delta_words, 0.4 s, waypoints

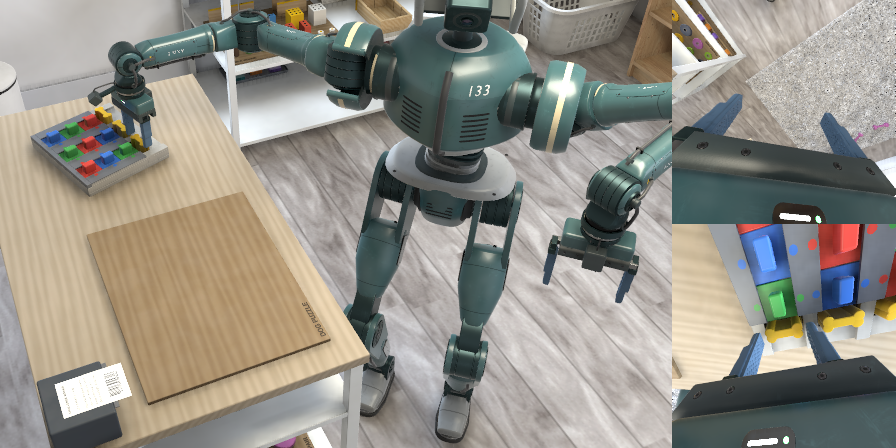R -443 1178 1590, 0 100 0, -70 0 71, 60. L 440 1006 958, 0 100 0, 94 0 -33, 110. Base. Camera 2092, 1 67 74, 100 -2 0

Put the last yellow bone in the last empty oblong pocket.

R left 1 up 75 tipaway 0 open 30 L right 0 B500500500
